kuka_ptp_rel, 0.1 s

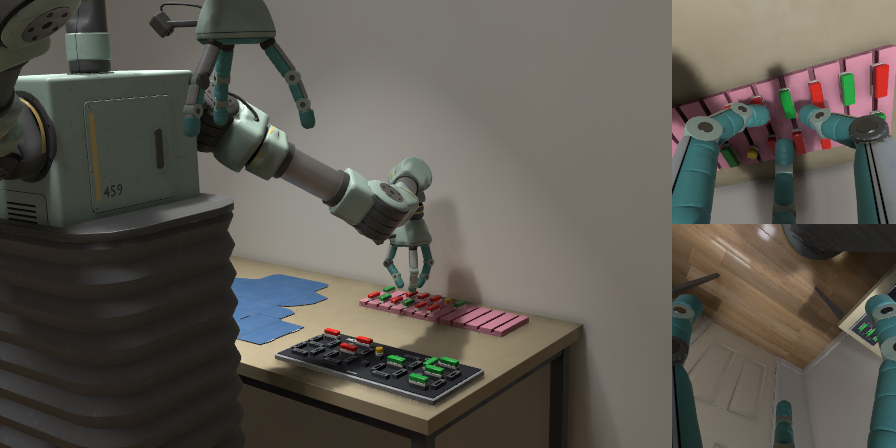R joints 119 23 -78 103 -106 133 129, 382 -65 507, 0 0 -100, 0 100 0, 142, tips 0 -82 147, 71 41 147, -71 41 147. L joints 45 38 101 74 -11 -121 -62, 145 729 68, 0 -1 -100, -99 -16 0, 30, tips 0 23 147, 20 -12 147, -20 -11 146. Torso joints 456. Base. Camera 1074 -831 590, -57 79 -21, 81 58 -3

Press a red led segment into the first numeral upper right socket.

R: PTP_REL {A1 -0.01, A2 0.04, A3 -0.03, A4 -0.03, A5 -0.01, A6 -0.01, A7 -0.07}
L: PTP_REL {A1 -2.32, A2 2.28, A3 0.19, A4 -4.89, A5 0.80, A6 1.73, A7 -1.42}
L: GRIP(30.1)
